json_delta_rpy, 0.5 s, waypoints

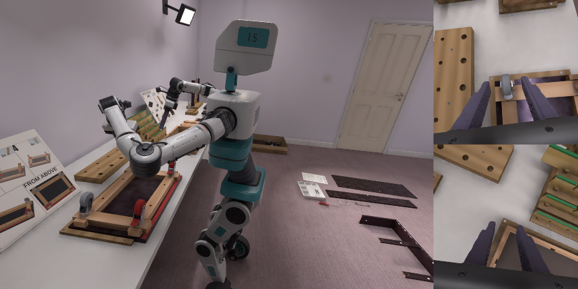R 485 -57 169, 31 15 -94, 43 -90 0, 40. L 453 252 154, 11 -48 -87, -97 -22 0, 58. Base. Camera -173 984 569, 26 -88 -39, -95 -31 6

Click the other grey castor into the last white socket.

{"right": {"position": {"x": -0.3, "y": 0.1, "z": 0.2}}, "left": {"position": {"x": -20.5, "y": 23.3, "z": 42.2}, "rotation": {"roll": 7.8, "pitch": 1.9, "yaw": 18.7}, "grip": 0.70}, "base": {"forward": 0.0, "left": 0.1, "turn_left": 0.0}}
